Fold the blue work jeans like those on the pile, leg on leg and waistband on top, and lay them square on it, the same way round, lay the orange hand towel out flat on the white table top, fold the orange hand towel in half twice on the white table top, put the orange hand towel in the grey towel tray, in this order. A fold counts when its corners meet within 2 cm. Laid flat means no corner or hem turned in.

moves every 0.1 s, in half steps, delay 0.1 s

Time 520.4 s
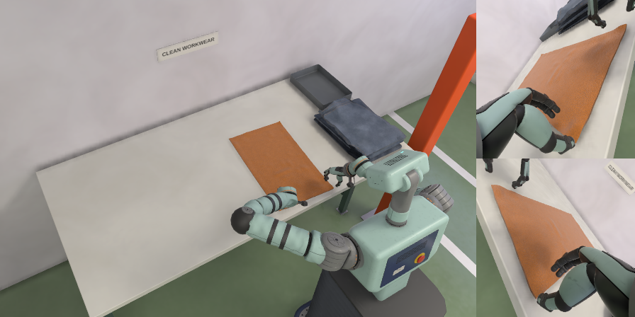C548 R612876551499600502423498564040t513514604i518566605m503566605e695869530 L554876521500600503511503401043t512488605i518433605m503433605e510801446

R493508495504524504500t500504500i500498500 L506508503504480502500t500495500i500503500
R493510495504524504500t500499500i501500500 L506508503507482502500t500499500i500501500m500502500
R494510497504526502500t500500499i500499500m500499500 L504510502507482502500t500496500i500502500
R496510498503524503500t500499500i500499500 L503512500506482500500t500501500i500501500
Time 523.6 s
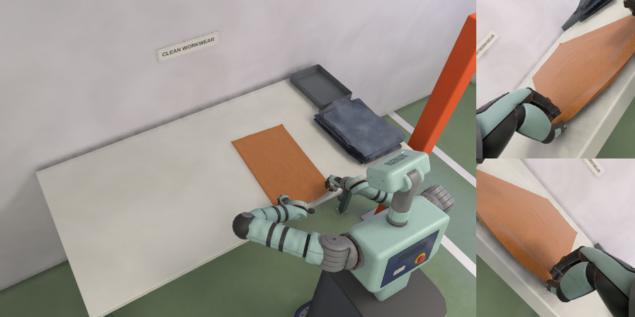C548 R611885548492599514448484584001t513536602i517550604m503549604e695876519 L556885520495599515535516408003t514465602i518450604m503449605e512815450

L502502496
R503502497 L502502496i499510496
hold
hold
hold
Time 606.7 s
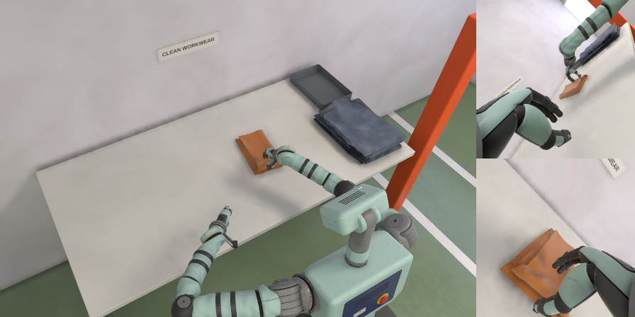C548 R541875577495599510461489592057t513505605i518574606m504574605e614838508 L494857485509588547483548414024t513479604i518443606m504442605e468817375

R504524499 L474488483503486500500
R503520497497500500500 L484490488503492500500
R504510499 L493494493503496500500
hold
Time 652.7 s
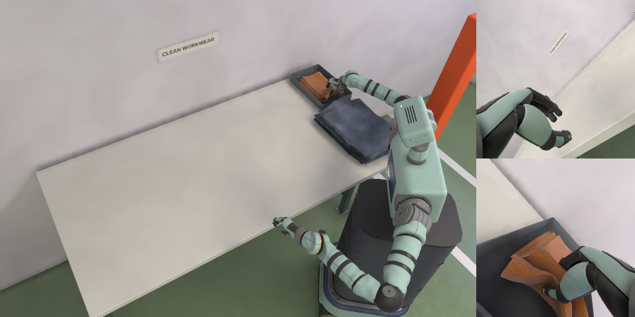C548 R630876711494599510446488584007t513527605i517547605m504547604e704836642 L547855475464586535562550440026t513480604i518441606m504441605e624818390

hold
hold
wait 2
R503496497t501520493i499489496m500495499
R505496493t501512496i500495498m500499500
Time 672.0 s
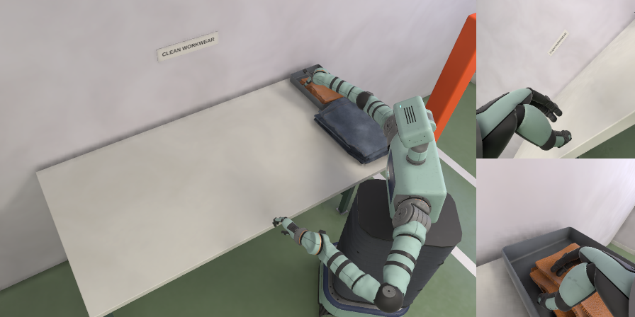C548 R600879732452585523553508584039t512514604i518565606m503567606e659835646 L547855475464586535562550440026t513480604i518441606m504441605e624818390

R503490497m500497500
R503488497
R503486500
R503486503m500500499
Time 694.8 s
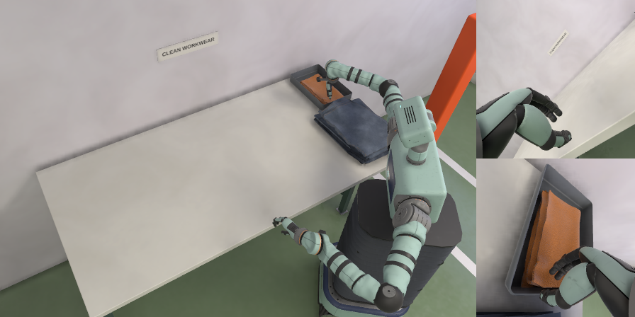C548 R627869695514592462510537593027t512520604i518559605m504560605e683820651 L547855475464586535562550440026t513480604i518441606m504441605e624818390

R496476496511498503500t500495500i500505500m500505500
R495470494515498505500t501497500i500502500m500502500
R490464492520498504500t501493500i500506500m500506500
R488462492521496505500t500497500i500502500m500502500
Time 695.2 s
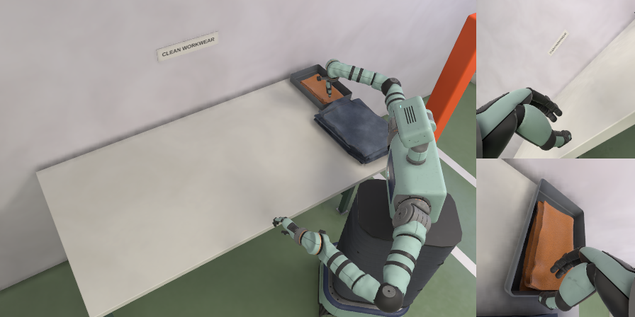C548 R625864694511595472508527596035t513516604i518563605m503563605e685817651 L547855475464586535562550440026t513480604i518441606m504441605e624818390

R488462492522494507500t500493500i500507500m500507500
R486464491522494507500t500498500i500502500m500502500
R486466491520494507500t500493500i500507500m500507500
R483468491520492507500t500498500i500502500m500502500
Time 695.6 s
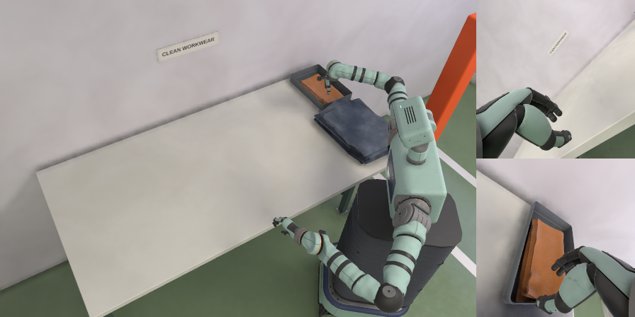C548 R621857693507599489502510599046t513510604i518569605m503569605e689815650 L547855475464586535562550440026t513480604i518441606m504441605e624818390

R482470489521492508500t500493500i500506500m500507500
R483472491521492508500t500498500i500501500m500502500
R485476492518494505500t500493500i500507500m500506500
R486482491515494505500t500498500i500502500m500502500
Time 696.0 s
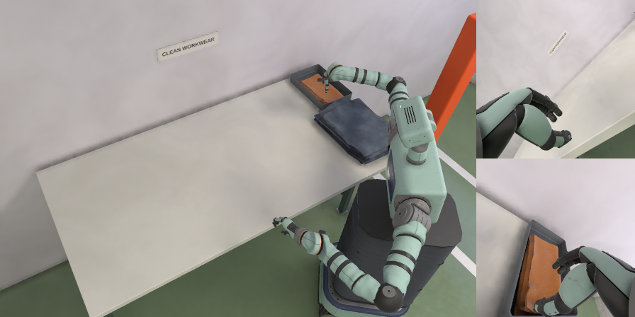C548 R617851692502600505496495600056t512505604i518573605m503574605e690815650 L547855475464586535562550440026t513480604i518441606m504441605e624818390

R489486491513494505500t500493500i500507500m500507500
R493488495508496503500t500493500i500506500m500507500
R497492497i500506500
hold
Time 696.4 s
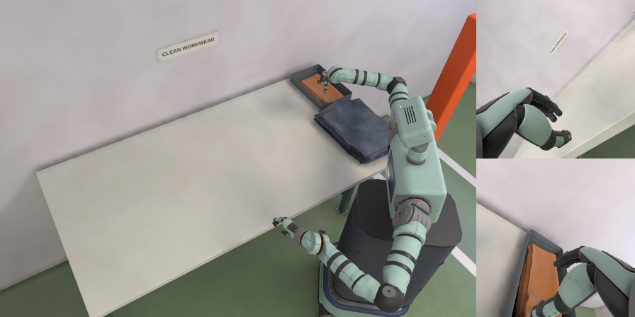C548 R614849691499599513493487599069t512499605i518580606m503580605e691815650 L547855475464586535562550440026t513480604i518441606m504441605e624818390

hold
hold
R495492491500498500500 Lt500502500i500499500m500498500
R488488481501494501500t500498500i500502500m500502500 Lt500503500i500498500m500497500
R479484471501488501500 Lt500504500i500496500m500496500
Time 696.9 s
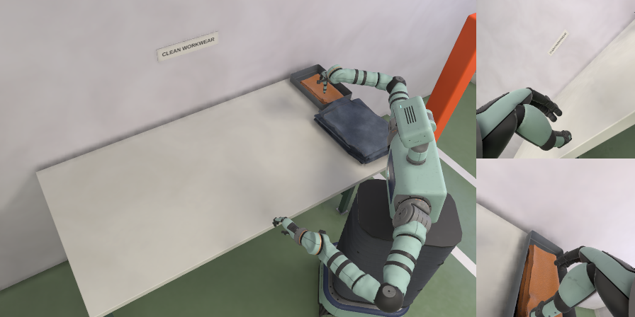C548 R613848690499599514492486599075t512495604i518583606m503583605e690814650 L547855475464586535562550440027t513480604i518441606m504441605e624818390

R471482462501484499500t500498500i500502500m500503500 Li500498500m500498500
R465478453503482500500t500498500i500501500 Lt500506500i500494500m500494500
R462476446501480501500t500497499i500502499m500503500 Lt500502500i500498500m500498500
R459478443501478501500i500502499m500503500 Lt500507500i500493500m500493500
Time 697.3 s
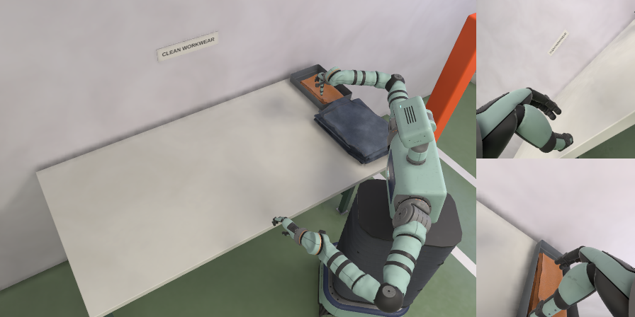C548 R606844681497599516480484597080t512493604i518586605m503586605e688811650 L547855475464586535562550440037t512485604i518436606m504436605e624818390

R459480443501478501500e477478502 Lt500502500i500498500m500498500
R460484441501478501500t501498500i500504499m500502500e477480502 Lt500507500i500493500m500494500
R462490440501478501500e475468499 Lt500502500i500499500m500499500
R462492440501476501500 Lt500507500i500494500m500494500
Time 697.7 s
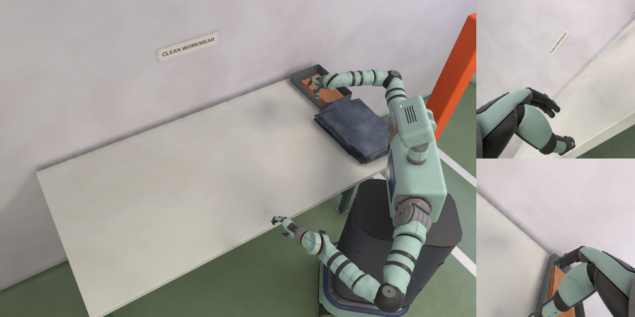C548 R596841668494598517464482591080t513490603i518586605m503589605e683806651 L547855475464586535562550440047t512490604i518430606m504431605e624818390

R462494440501476501500 Lt500502500i500498499m500498500
R463492439501476504500e473462494 Lt500507500i500493499m500493500
R466494439501478504500e473506503 Lt500502500i500498500m500498500
R468494438500478503500e467542508 Lt500507500i500493500m500493500
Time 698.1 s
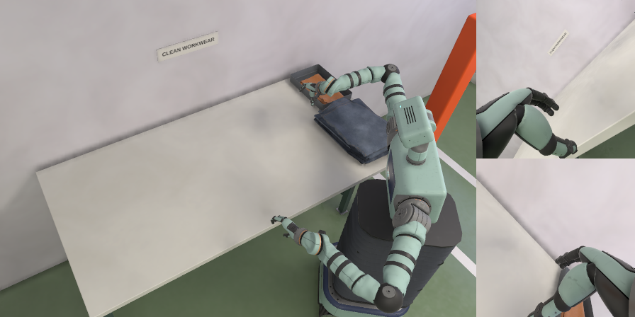C548 R587840655490598517448480583080t513489603i518588605m503589605e677797650 L547855475464586535562550440057t512495604i518426605m503426605e624818390

R466496436501476501500 Lt500502500i500499500m500498500
R465496435503476503500 Lt500507500i500494500m500493500
R465496435501476504500 Lt500503500i500498500m500498500
R470496441500478503500 Lt501507500i500493500m500493500
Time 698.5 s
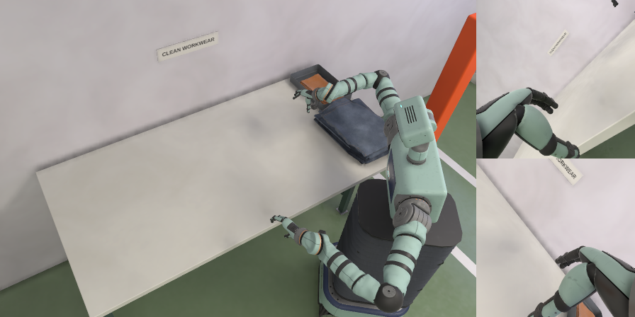C548 R579840640485597517435478572080t513489603i518588605m503589605e669806651 L547855475464586535562550440068t512501605i518420605m503420605e624818390

R478496449501482501500 Lt501503500i500498500m500497500
R485496462501488501500 Lt500507499i500494499m500493500
R490496474501492501500 Lt500506499i500494499m500494500
R496498487
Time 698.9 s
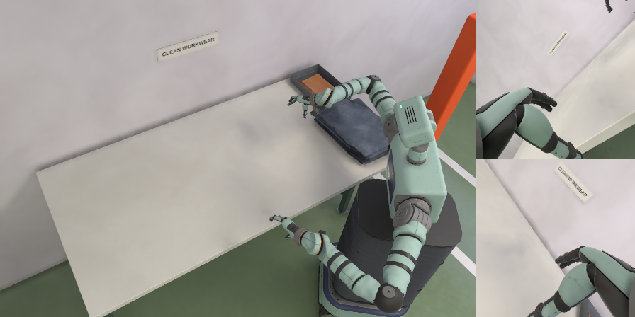C548 R574840630483597516427476564080t513489603i518588605m503589605e661813650 L547855475464586535562550440080t513507604i518415605m503414605e624818390

R502498496499498501500
Lm500499500
hold
hold
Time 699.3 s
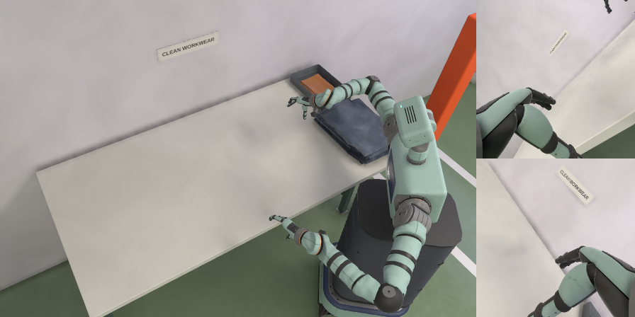C548 R573840629482597515426476563080t513489603i518588605m503589605e660814650 L547855475464586535562550440081t513511603i518410604m503411605e624818390

hold
hold
R503498503
hold
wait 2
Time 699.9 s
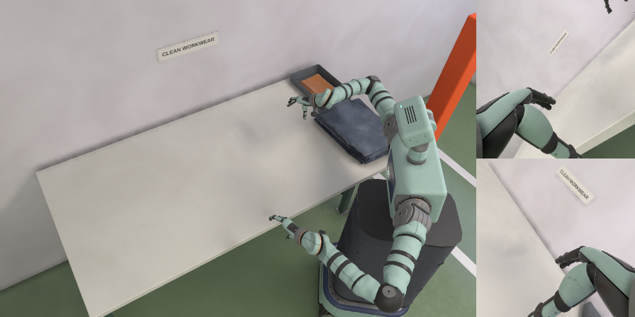C548 R573840629482597515426476563080t513489603i518588605m503589605e661814650 L547855475464586535562550440081t513511603i518410604m503411605e624818390

hold
hold
hold
hold
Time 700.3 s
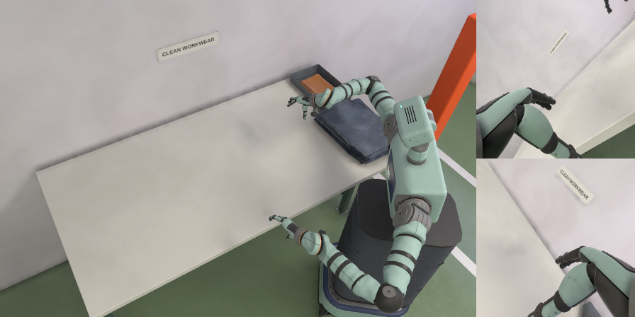C548 R573840629482597515426476563080t513489603i518588605m503589605e661814650 L547855475464586535562550440081t513511603i518410604m503411605e624818390

hold
hold
hold
hold
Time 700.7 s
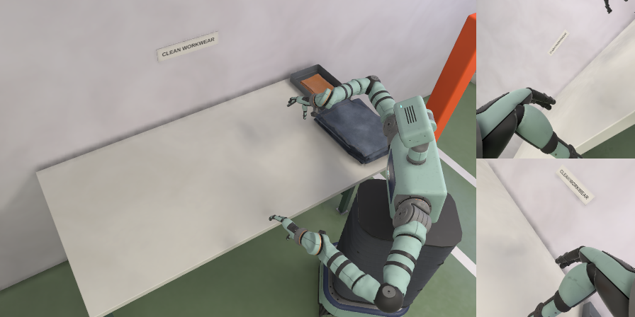C548 R573840629482597515426476563080t513489603i518588605m503589605e661814650 L547855475464586535562550440081t513511603i518410604m503411605e624818390

done
